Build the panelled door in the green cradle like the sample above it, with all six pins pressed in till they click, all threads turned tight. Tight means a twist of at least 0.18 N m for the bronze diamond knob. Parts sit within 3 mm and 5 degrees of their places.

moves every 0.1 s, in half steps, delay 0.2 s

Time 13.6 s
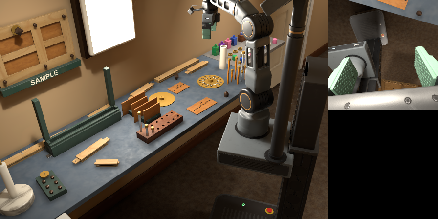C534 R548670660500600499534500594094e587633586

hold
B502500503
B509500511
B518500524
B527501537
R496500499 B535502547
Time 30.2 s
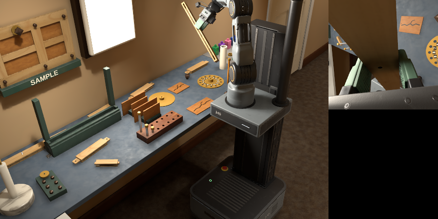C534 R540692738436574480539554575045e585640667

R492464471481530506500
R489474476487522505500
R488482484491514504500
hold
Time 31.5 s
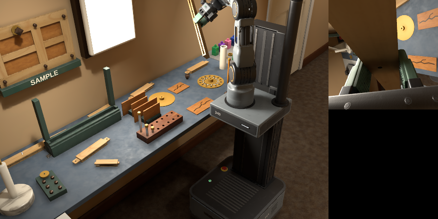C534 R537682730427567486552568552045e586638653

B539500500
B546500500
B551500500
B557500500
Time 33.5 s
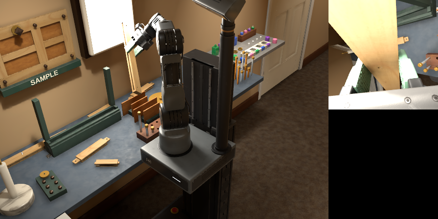C534 R449682642427567486552567552045e498638565

B534500500
B526500500
B518500500
B511500500
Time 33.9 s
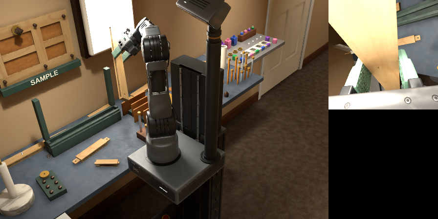C534 R436682629427567486552567553045e486638553

hold
hold
hold
hold
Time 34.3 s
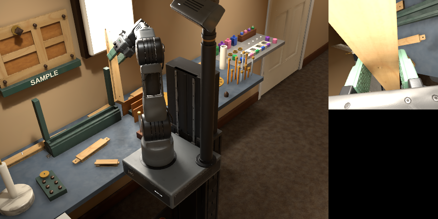C534 R432682625427567486552567553045e482638549

hold
hold
R490502494497506503500
R479506488493512504500
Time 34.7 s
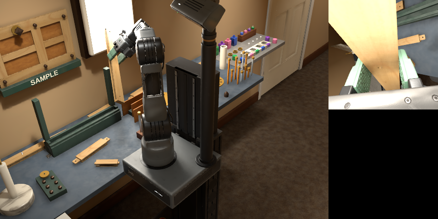C534 R432682626427567486552567552045e482638549

R468512486489518506500
R461518488486526509500
R459522489484530510500
R459522491482530510500
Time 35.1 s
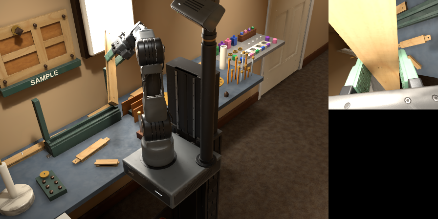C534 R427684624423563490554572543045e482637546

R461520492482530512500
R462518494482532512500
R464516494482532510500
R466514493482530510500
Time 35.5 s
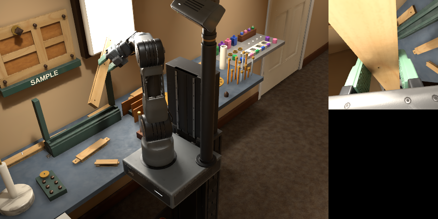C534 R418689622417556501555581519045e482637542

R464514496482530512500
R462514494484532512500
R461514492484532510500
R461514488482530512500
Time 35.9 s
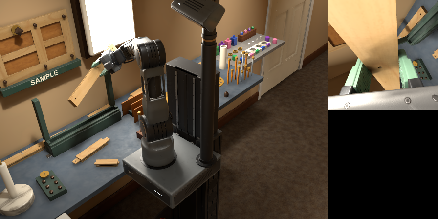C534 R411692621415551512552586498045e483637541

R456514487482530512500
R456516487484528512500
R466516487488522509500
R477516491491514506500
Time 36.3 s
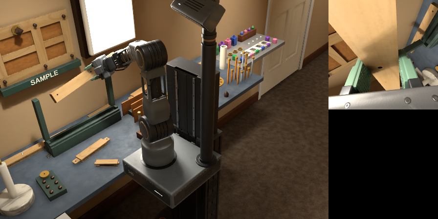C534 R402696619416547526542588476045e483637539

R489508496497506503500
hold
R500500500500500500500
hold
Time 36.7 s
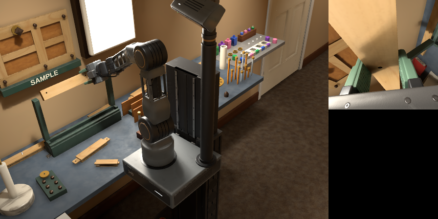C534 R397699617417545533534588466045e483637540

R498500500500500502500
R490500508508500510500
R479504517518500519500
R474506522524500524500
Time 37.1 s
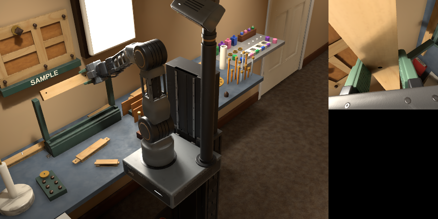C534 R397699617417544534533588466045e483637540

R476504524524500525500
R478502523524500525500
R476504524524500524500
R476506524524500524500
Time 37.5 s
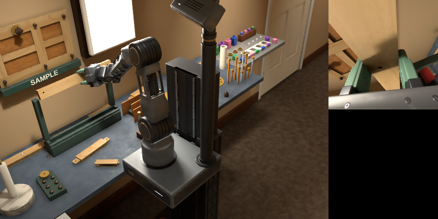C534 R391700623410520540515598484045e476638549

R476506524524502524500
R478510523516502515500
R478514519
R486516511
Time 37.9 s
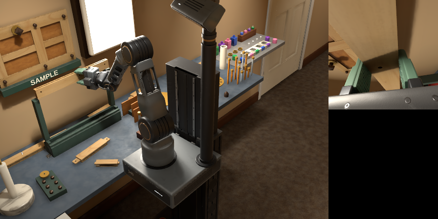C534 R386702627409502542501600499045e470640557

R497518503
hold
R500506500
hold
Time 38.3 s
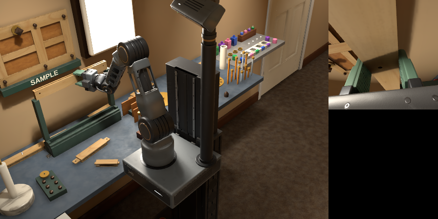C534 R384705629409500542500600500045e465643563

hold
R500506500500500498515
hold
hold
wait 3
